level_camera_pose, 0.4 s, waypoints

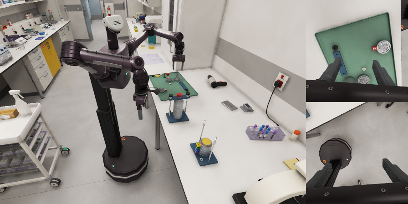R -66 585 713, 0 100 0, -14 0 -99, 110. L 225 619 1376, 0 100 -1, -100 0 10, 68. Base. Camera 901, -1 59 81, 100 1 0
R483646428500600500486500401110 L556655594500600499400500510068 B500500500

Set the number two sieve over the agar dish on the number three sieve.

L556655593500600500400500510068 B476531546
